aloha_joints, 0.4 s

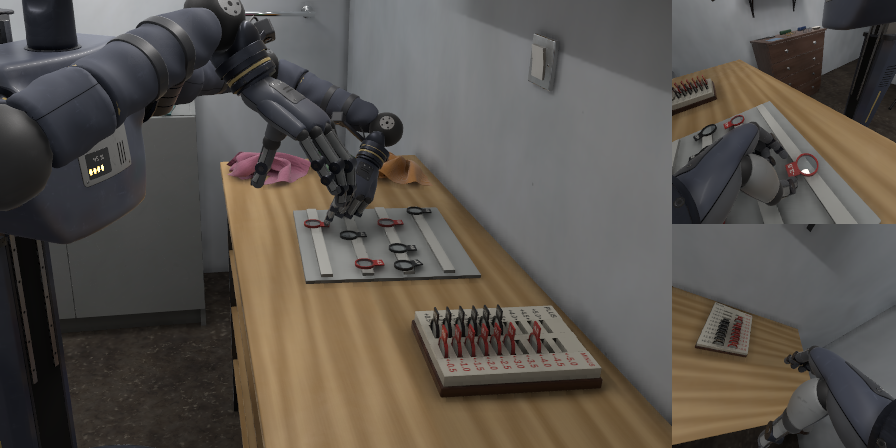R joints 106 40 -76 116 -104 97 -107, 495 -119 314, 0 0 -100, 100 0 0, 96, tips 15 -12 123, 21 106 124, 4 106 125, -13 107 122, -28 104 102. L joints 61 81 -82 83 132 -88 -75, 345 432 38, -46 -12 -88, -22 97 -2, 17, tips 14 -25 124, 15 -69 126, 6 -44 74, -10 -40 66, -22 -39 60. Torso joints 639. Base. Camera 803 -914 627, -29 87 -39, 95 32 3
[1.071, 1.419, -1.422, 1.445, 2.304, -1.530, -1.315, 0.18, 0.014, -0.025, 0.124, 0.015, -0.069, 0.126, 0.006, -0.044, 0.074, -0.010, -0.040, 0.066, -0.022, -0.039, 0.060, 1.859, 0.702, -1.335, 2.022, -1.816, 1.686, -1.869, 1.00, 0.015, -0.012, 0.123, 0.021, 0.106, 0.124, 0.004, 0.106, 0.125, -0.013, 0.107, 0.122, -0.028, 0.104, 0.102, 0.639, 0.000, 0.000, 0.000]

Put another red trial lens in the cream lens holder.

[1.046, 1.396, -1.430, 1.421, 2.300, -1.514, -1.345, 0.09, 0.015, -0.029, 0.124, 0.015, -0.063, 0.125, 0.006, -0.043, 0.074, -0.010, -0.041, 0.065, -0.022, -0.039, 0.060, 1.858, 0.702, -1.335, 2.021, -1.816, 1.686, -1.869, 1.00, 0.015, -0.012, 0.123, 0.021, 0.106, 0.124, 0.004, 0.106, 0.125, -0.013, 0.107, 0.122, -0.028, 0.104, 0.102, 0.639, 0.000, 0.000, 0.000]
